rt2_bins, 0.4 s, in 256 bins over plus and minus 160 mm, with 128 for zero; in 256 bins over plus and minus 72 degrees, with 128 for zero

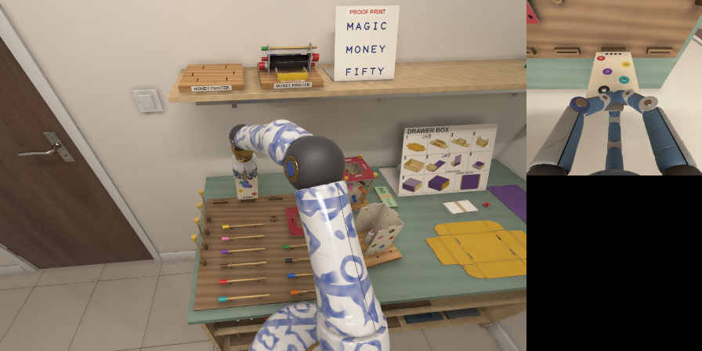R 664 199 970, 37 2 -93, 41 89 19, 2, tips 0 -6 146, 7 3 146, -11 7 147. Base. Head -2 43. Camera 23 149 1564, 73 -2 -68, -3 -100 0

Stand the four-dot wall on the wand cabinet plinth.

0 127 127 141 129 128 127 255 128 128 128 128 128 128 128 128 128 128 128 128 128 128
